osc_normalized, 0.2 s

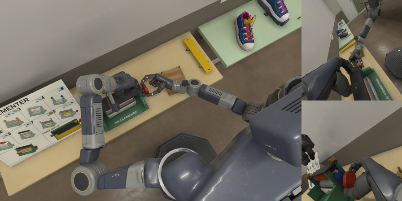R 477 92 911, 4 97 -23, 99 -1 14, 50, tips 14 11 124, 25 75 125, 7 76 126, -10 43 56, -22 41 51. L 454 197 1048, 0 -1 -100, -9 100 -1, 35, tips 15 -22 124, 23 -72 125, 6 -72 125, -10 -40 66, -22 -39 59. Base. Camera 135 291 1908, 26 -18 -95, -50 -86 2

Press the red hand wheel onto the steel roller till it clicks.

[0.000, 0.000, 0.000, 0.000, 0.000, 0.000, -0.13, 0.000, -0.017, 0.000, -0.002, 0.020, 0.000, 0.000, 0.020, 0.001, 0.000, 0.000, 0.000, 0.000, 0.000, 0.000, 0.000, 0.000, 0.000, 0.000, 0.000, 0.000, 0.25, 0.000, 0.000, 0.000, 0.000, 0.000, 0.000, 0.000, 0.000, 0.000, 0.000, 0.000, 0.000, 0.000, 0.000, 0.000, 0.000, 0.000, 0.000]
